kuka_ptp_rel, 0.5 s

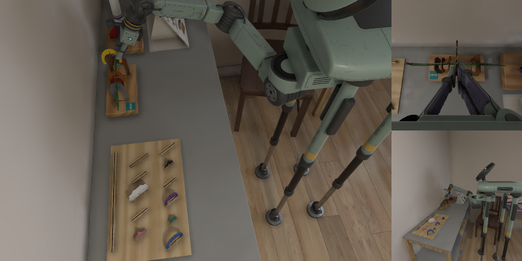R joints 72 96 -65 90 -93 86 17, 804 -250 214, 50 1 -87, 2 -100 -1, 2. Torso joints 603. Base. Camera 596 688 1065, -4 -55 -84, -99 11 -2

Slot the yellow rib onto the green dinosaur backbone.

PTP_REL {A1 -0.18, A2 -0.91, A3 0.31, A4 0.26, A5 -0.90, A6 0.33, A7 0.02}
GRIP(0.0)
